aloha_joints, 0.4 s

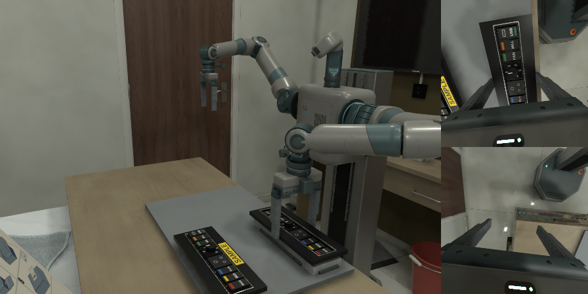R joints 11 125 -3 117 124 -83 20, 384 -501 255, 0 0 -100, 0 100 0, 128. L joints 112 69 -113 121 -85 84 -37, 487 392 61, 0 0 -100, -100 -5 0, 114. Torso joints 581. Base. Camera 1018 1086 545, -39 -88 -28, -92 40 1
[1.959, 1.206, -1.976, 2.110, -1.478, 1.460, -0.651, 0.89, 0.192, 2.174, -0.059, 2.044, 2.173, -1.443, 0.356, 1.00, 0.581, 0.000, 0.000, 0.000]

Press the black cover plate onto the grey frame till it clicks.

[1.937, 1.209, -1.982, 2.114, -1.499, 1.440, -0.648, 0.79, 0.192, 2.174, -0.059, 2.044, 2.173, -1.443, 0.356, 1.00, 0.581, 0.000, 0.000, 0.000]
